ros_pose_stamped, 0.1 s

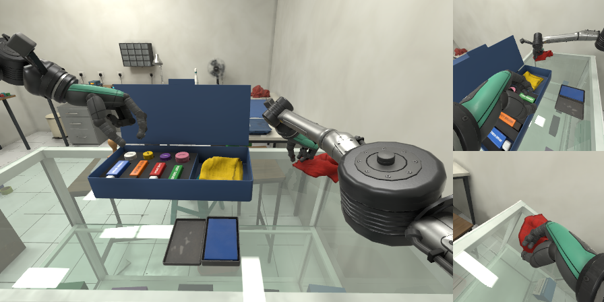R 727 -237 28, 22 -2 -98, 20 -98 7, 11, tips 16 34 124, 24 59 126, 7 61 125, -10 40 63, -21 39 57. L 531 205 191, -27 -44 -86, -69 71 -15, 26, tips 15 -26 124, 24 -67 125, 7 -67 125, -10 -40 66, -21 -39 59. Base. Head 0 23. Camera 130 1 366, 89 0 -46, 0 -100 0
right_pose: {position: {x: 0.7268, y: -0.2374, z: 0.0280}, orientation: {x: 0.989, y: 0.102, z: 0.107, w: 0.023}}
right_gripper: {position: 0.0114}
right_thumb: {thumb_x: 0.0155, thumb_y: 0.0337, thumb_z: 0.1242}
right_index: {index_x: 0.0241, index_y: 0.0593, index_z: 0.1260}
right_middle: {middle_x: 0.0068, middle_y: 0.0609, middle_z: 0.1249}
right_ring: {ring_x: -0.0098, ring_y: 0.0402, ring_z: 0.0626}
right_little: {little_x: -0.0213, little_y: 0.0394, little_z: 0.0571}
left_pose: {position: {x: 0.5308, y: 0.2047, z: 0.1914}, orientation: {x: 0.345, y: -0.900, z: 0.161, w: 0.210}}
left_gripper: {position: 0.0263}
left_thumb: {thumb_x: 0.0148, thumb_y: -0.0260, thumb_z: 0.1244}
left_index: {index_x: 0.0240, index_y: -0.0675, index_z: 0.1252}
left_middle: {middle_x: 0.0065, middle_y: -0.0672, middle_z: 0.1251}
left_ring: {ring_x: -0.0097, ring_y: -0.0404, ring_z: 0.0659}
left_little: {little_x: -0.0213, little_y: -0.0387, little_z: 0.0592}
base: {forward: 0.0000, left: 0.0000, turn_left: 0.000}
head: {pan: -0.002, tilt: 0.402}

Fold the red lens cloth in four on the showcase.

right_pose: {position: {x: 0.7275, y: -0.2372, z: 0.0315}, orientation: {x: 0.984, y: 0.150, z: 0.090, w: 0.021}}
right_gripper: {position: 0.0277}
right_thumb: {thumb_x: 0.0148, thumb_y: 0.0255, thumb_z: 0.1244}
right_index: {index_x: 0.0241, index_y: 0.0683, index_z: 0.1250}
right_middle: {middle_x: 0.0066, middle_y: 0.0684, middle_z: 0.1251}
right_ring: {ring_x: -0.0098, ring_y: 0.0410, ring_z: 0.0645}
right_little: {little_x: -0.0213, little_y: 0.0394, little_z: 0.0591}
left_pose: {position: {x: 0.5306, y: 0.2041, z: 0.1916}, orientation: {x: 0.345, y: -0.900, z: 0.161, w: 0.210}}
left_gripper: {position: 0.0261}
left_thumb: {thumb_x: 0.0150, thumb_y: -0.0260, thumb_z: 0.1244}
left_ring: {ring_x: -0.0097, ring_y: -0.0405, ring_z: 0.0655}
left_little: {little_x: -0.0210, little_y: -0.0387, little_z: 0.0592}
base: {forward: 0.0000, left: 0.0001, turn_left: 0.000}
